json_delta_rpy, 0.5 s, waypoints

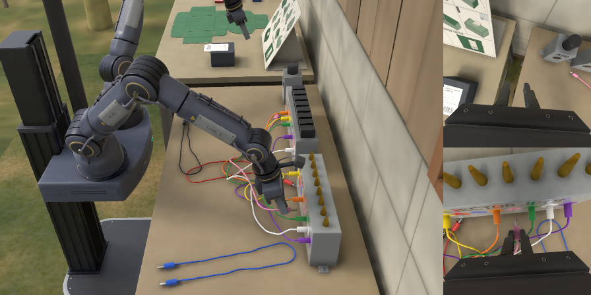R 614 -362 879, 33 0 -95, -1 -100 0, 12. L 527 497 1030, 34 6 -94, 18 -98 0, 27. Base. Camera 509 -1261 1741, -5 81 -59, 100 3 -4

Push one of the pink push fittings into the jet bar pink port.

{"right": {"position": {"x": 13.0, "y": 1.3, "z": 0.5}, "rotation": {"roll": 0.0, "pitch": 0.0, "yaw": 0.5}, "grip": 0.00}, "left": {"position": {"x": 7.4, "y": -20.2, "z": -10.9}, "rotation": {"roll": 0.0, "pitch": 0.1, "yaw": 0.5}}, "base": {"forward": 0.1, "left": 0.0, "turn_left": 0.0}}
